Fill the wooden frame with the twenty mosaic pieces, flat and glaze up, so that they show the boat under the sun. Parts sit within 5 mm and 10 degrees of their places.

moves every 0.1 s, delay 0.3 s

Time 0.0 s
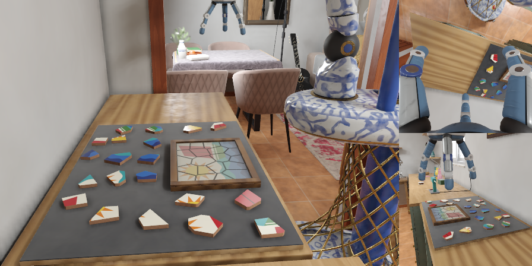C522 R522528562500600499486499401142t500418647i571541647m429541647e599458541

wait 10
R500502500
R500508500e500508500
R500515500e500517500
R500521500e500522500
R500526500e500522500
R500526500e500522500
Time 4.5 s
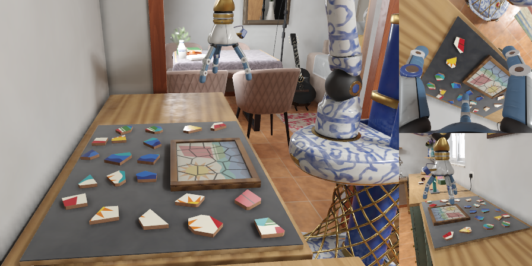C522 R519557495501600500528499404142t500418647i571541647m429541647e598487507

B503526585
B503526585
B504526585
B504524582
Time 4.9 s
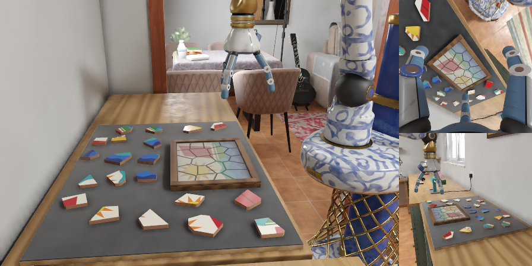C522 R530557457501600500551500414142t500418647i571541647m429541647e604487489

B503524580
B503524577
B503523573
B503521568
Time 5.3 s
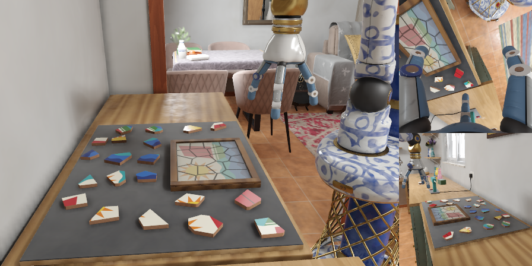C522 R550557423501600500570500429142t500418647i571541647m429541647e614487472

B502519564
B502517558
B502516552
B503514545
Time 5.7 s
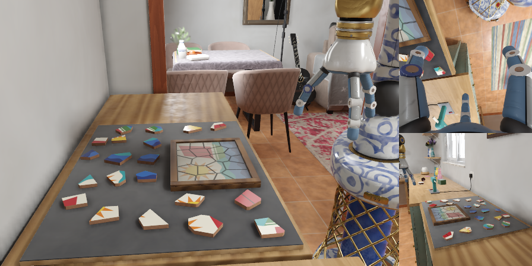C522 R571557402501600500582500443142t500418647i571541647m429541647e623487463

B502511537
B501508529
B501506521
B501504513
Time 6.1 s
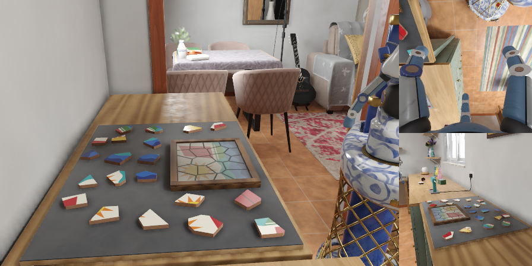C522 R591557387501600500590500457142t500418647i571541647m429541647e635487454

hold
B505495501
B512486500
B520476500
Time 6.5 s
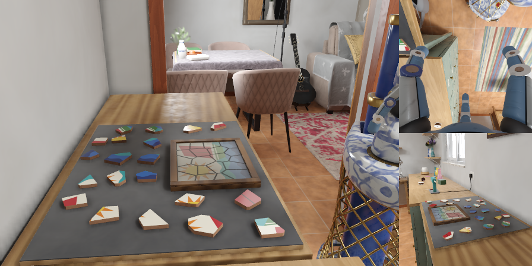C522 R597557383501600500592500461142t500418647i571541647m429541647e638487453

B528467500
B534460500
B539454500
B540452500
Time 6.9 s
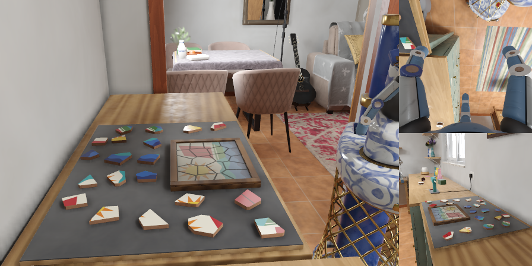C522 R586556380500600500592500461142t500418647i571541647m429541647e626487449

B541452500
B540453500
B536457500
B530463500
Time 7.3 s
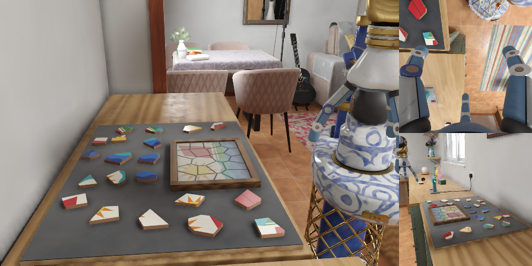C522 R561557372501600500592499461142t500418647i571541647m429541647e601487441

B523472500
B515482500
hold
hold
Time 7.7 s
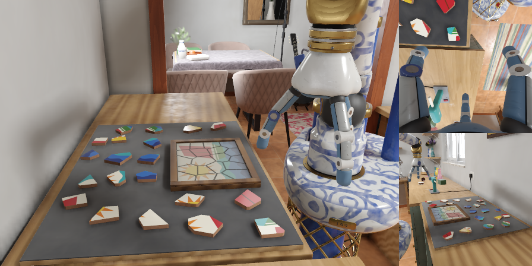C522 R541557366501600500592499461142t500418647i571541647m429541647e582487435

hold
hold
hold
hold
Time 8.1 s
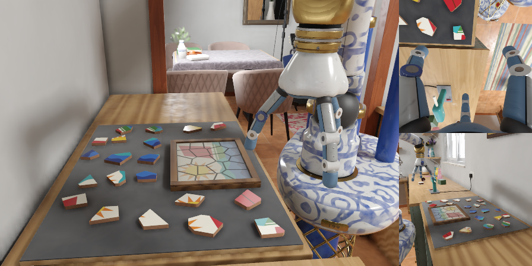C522 R539556366501600500592499461142t500418647i571541647m429541647e579487435

hold
hold
R498501501t500505500i495497500m505497500
R495502501t500511500i491495500m509495500
R489503503t500512500i490494500m510494500
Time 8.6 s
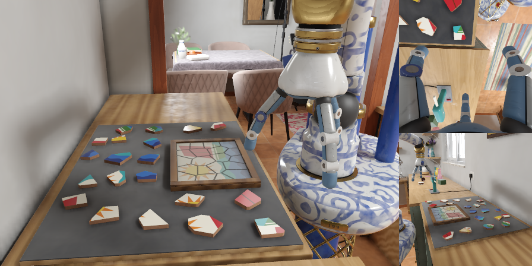C522 R539557365501600500592499461142t500418647i571541647m429541647e579487435

R482504505500501500500t500510500i491495500m509495500
R477506507t500507500i491495500m509495500
R474507508500502500500t500505500i491495500m509495500
R473509508t500505500i491495500m509495500
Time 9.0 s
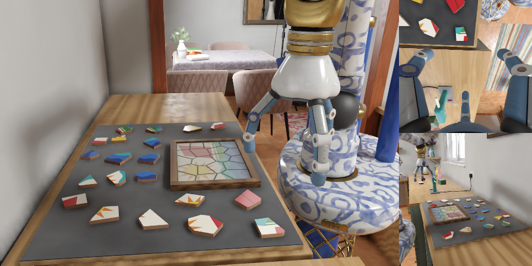C522 R534558367501600500592499461123t500431647i560535647m440535647e578487434

R473510508t500506500i491495500m509495500
R473511507500501501500t500507500i491495500m509495500
R473512507500502501500t500508500i491494500m509494500
R473513508t500508500i490494499m510494499
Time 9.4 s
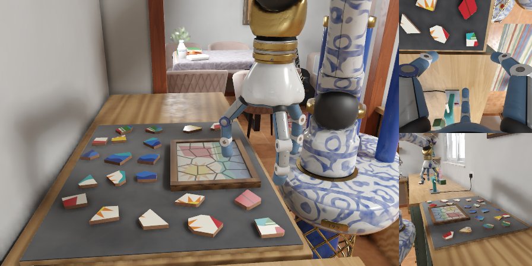C522 R523562370501600500591499459102t500438647i550529647m450529647e575488431

R472513509t500508500i490494495m510494495
R473514508500501501500t500508500i490494491m510494491
R473515508500502501500t500508500i492495491m508496491
R473515508500502500500t500510495i496498494m504498494
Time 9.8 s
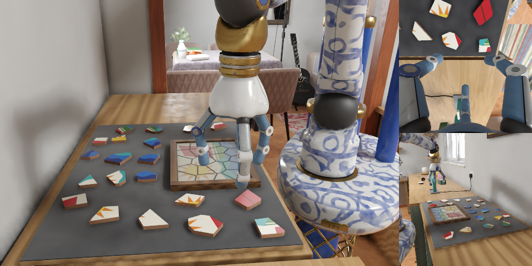C522 R511567373501600500590499457078t500447647i538522646m462522646e570490427

R473515508t500512491i497498495m503498495
R473516508500501501500t500512488
R473516508500502501500t500511495i492496496m508496496
R473516508t500499500i499500499m501500499
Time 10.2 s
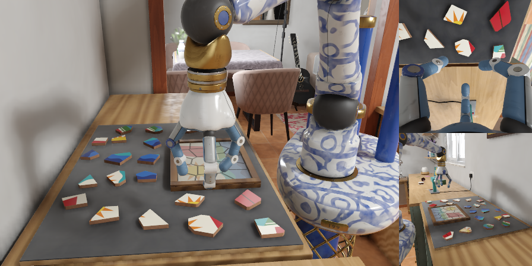C522 R500574377501600500590499455058t500459643i530517637m470517637e563494423

R473516508t500500499
R473515508500501501500
R473515508500502501500
R473515507t500501498
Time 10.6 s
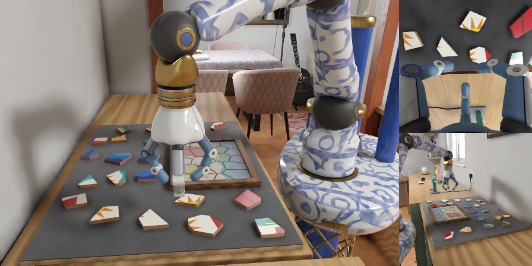C522 R490580380501600500589499454047t500466638i526515634m474515634e558497420

R473514507500501500500m499500500
R473513508500502501500e482515493
R474512508i501500500e483515494
R474511508500501501500e481516496
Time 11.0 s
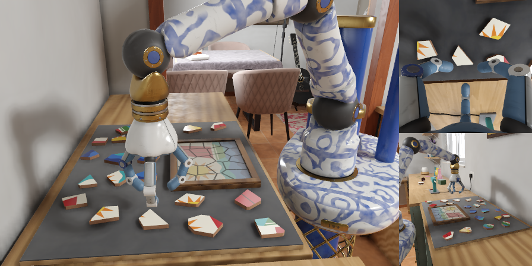C522 R478586383501600501588500452049t500467635i528516634m472516634e549502417

R473511508499501500500
R474510508499501500500
R475509507500502501500
R479507506
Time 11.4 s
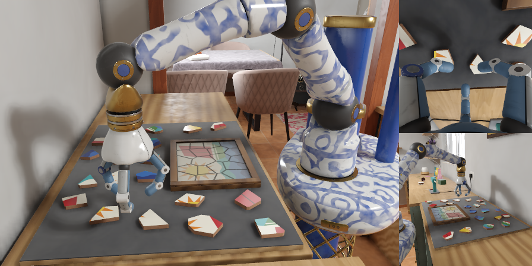C522 R465592387501600501587499450050t500467634i529516634m471516634e539511415

R483506505
R490503503
R496502501
R499501500
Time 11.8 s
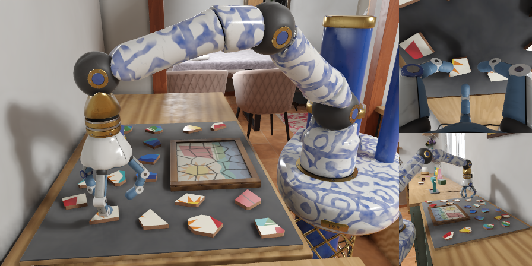C522 R456595389501600501586500449050t500467634i529516634m471516634e531518415

hold
hold
hold
hold
R500501500
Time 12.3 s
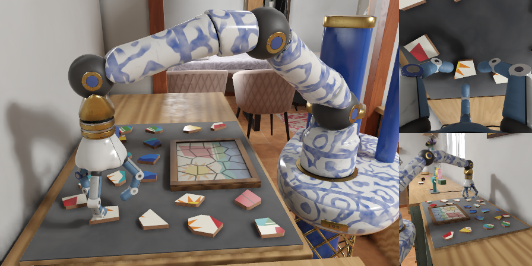C522 R455596390500600501586500449050t500467634i529516634m471516634e530519415

R500503500
R500504499
R500504499499500499500
R500504499
R500504500
R500504500
